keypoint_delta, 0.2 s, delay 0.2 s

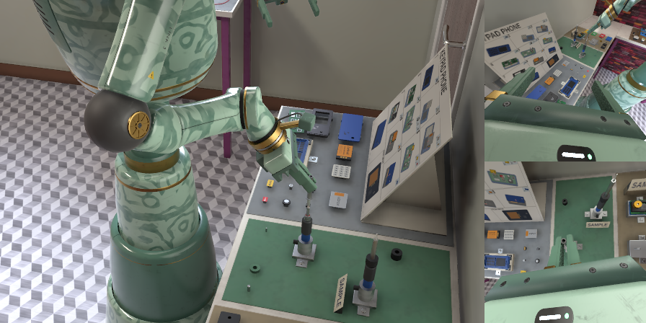R 130 761 925, 60 80 -1, -2 0 -100, 8. L 125 646 1432, 28 41 -87, -96 13 -25, 110. Base. Camera 952, 0 61 79, 100 0 0

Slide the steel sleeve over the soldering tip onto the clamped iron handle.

R500520500500501493501501508 L500500500 B500500500
